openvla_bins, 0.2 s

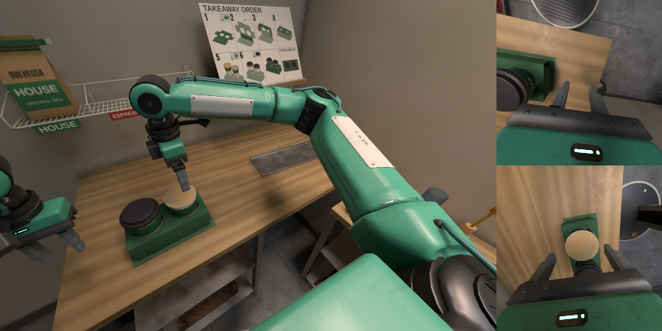R -188 25 480, 0 78 63, 54 53 -65, 96. L -393 185 376, 2 81 59, -85 33 -42, 39. Base. Camera 516, 0 -77 -63

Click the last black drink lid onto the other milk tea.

158 118 148 128 128 128 223 128 128 128 128 128 128 90 128 128 128
